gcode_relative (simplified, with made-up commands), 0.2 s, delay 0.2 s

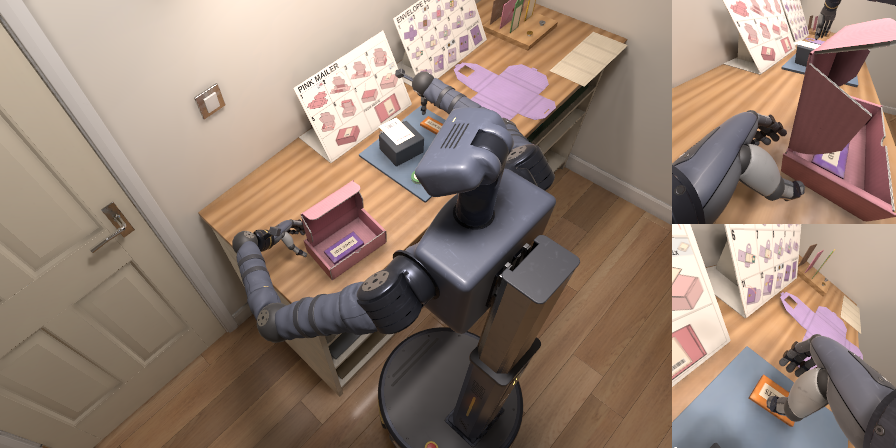R 620 -555 918, 10 2 -99, 15 -99 0, 47, tips 15 15 125, 21 78 126, 4 76 126, -13 75 122, -28 79 111. L 535 124 877, -50 -41 -77, -63 78 0, 72, tips 15 -4 124, 21 -90 125, 4 -90 126, -13 -91 121, -27 -93 108. Base. Camera -248 535 2184, 48 -33 -82, -68 -73 -11

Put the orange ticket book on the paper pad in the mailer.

T1 G91 G1 X-6.2 Y0.5 Z-4.4 A-0.1 B1.3 C-2.0 S65.9
T1 M100 (ring) 0.0 0.9 -0.8
T1 M100 (little) 0.5 0.7 -0.9
T2 G91 G1 X0.0 Y0.0 Z0.0 A0.0 B0.0 C0.0 S71.9
